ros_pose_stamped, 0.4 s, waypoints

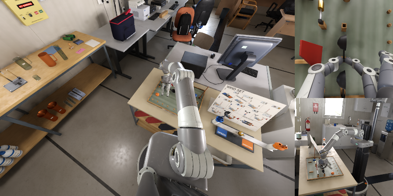R 722 115 59, -14 -32 -94, -96 27 5, 4, tips 0 -15 175, 30 108 170, 0 12 177, -30 108 170. Base. Camera 7 174 925, 52 14 -85, 25 -97 0
pose: {position: {x: 0.7221, y: 0.1151, z: 0.0587}, orientation: {x: 0.596, y: -0.784, z: 0.085, w: 0.153}}
gripper: {position: 0.0037}
thumb: {thumb_x: 0.0000, thumb_y: -0.0147, thumb_z: 0.1751}
index: {index_x: 0.0303, index_y: 0.1079, index_z: 0.1697}
middle: {middle_x: 0.0000, middle_y: 0.0123, middle_z: 0.1769}
ring: {ring_x: -0.0303, ring_y: 0.1079, ring_z: 0.1704}
base: {forward: 0.0000, left: 0.0000, turn_left: 0.000}

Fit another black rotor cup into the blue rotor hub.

pose: {position: {x: 0.7224, y: 0.1148, z: 0.0870}, orientation: {x: 0.596, y: -0.784, z: 0.085, w: 0.153}}
gripper: {position: 0.0000}
thumb: {thumb_x: 0.0000, thumb_y: 0.0021, thumb_z: 0.1676}
index: {index_x: 0.0303, index_y: 0.0977, index_z: 0.1750}
middle: {middle_x: 0.0000, middle_y: -0.0132, middle_z: 0.1641}
ring: {ring_x: -0.0303, ring_y: 0.1060, ring_z: 0.1712}
